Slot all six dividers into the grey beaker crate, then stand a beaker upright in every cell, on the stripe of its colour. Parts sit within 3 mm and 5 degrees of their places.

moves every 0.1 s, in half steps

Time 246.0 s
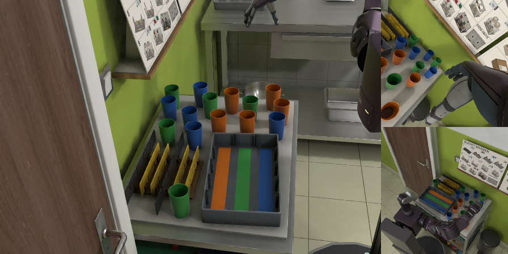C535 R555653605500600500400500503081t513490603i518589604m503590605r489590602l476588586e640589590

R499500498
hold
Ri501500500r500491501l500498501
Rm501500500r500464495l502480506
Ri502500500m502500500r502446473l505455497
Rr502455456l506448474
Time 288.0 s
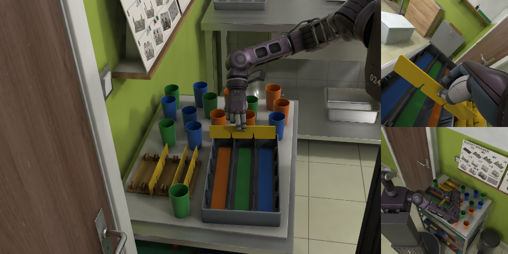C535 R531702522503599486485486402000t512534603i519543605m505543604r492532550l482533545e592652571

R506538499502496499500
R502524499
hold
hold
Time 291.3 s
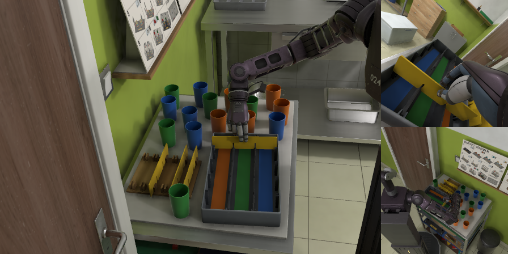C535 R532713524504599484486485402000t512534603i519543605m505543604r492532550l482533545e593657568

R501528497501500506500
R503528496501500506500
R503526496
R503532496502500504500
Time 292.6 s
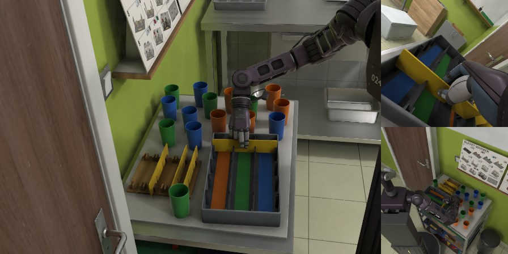C535 R532718524499599484487484402000t512535603i519544605m505544604r492532550l482533545e594660565

R501476497
R501464497
R503458496
R503464496
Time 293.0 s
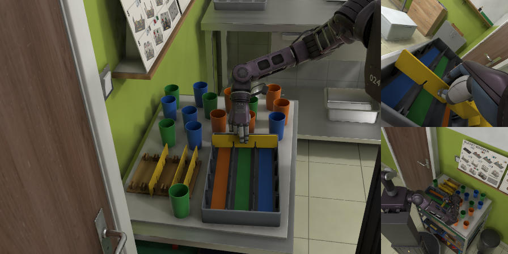C535 R532713524499599485487485402000t512535603i519544605m506544605r492532550l482533545e595657568

R501472497
R499484498
hold
hold
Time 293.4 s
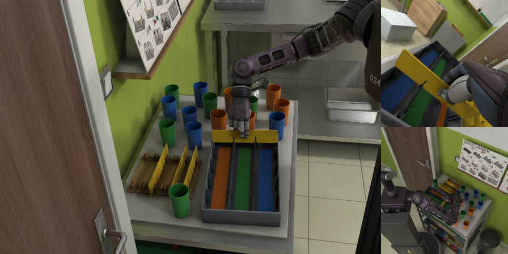C535 R532708524499599485487485402000t512535603i519544605m506544605r492532550l482533545e595655569

hold
R499498489498500496500
R497498484497502495500
R496500486
hold
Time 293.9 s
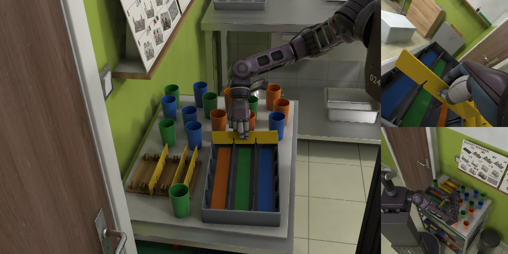C535 R532708522501599484486484402000t512535603i519544605m506544605r492532550l482533545e594656568

R500502496
R501502497
R501506497
R501508497
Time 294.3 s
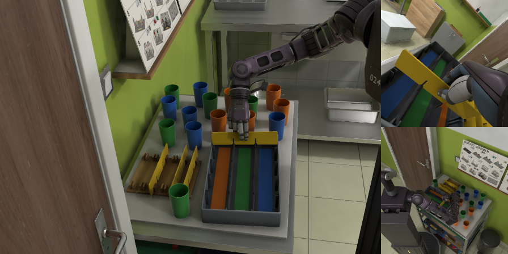C535 R532709522501599483486484402000t512535603i519544605m506544605r492532550l482533545e594656568

R501510497
R499508498
R497508499
R497508499
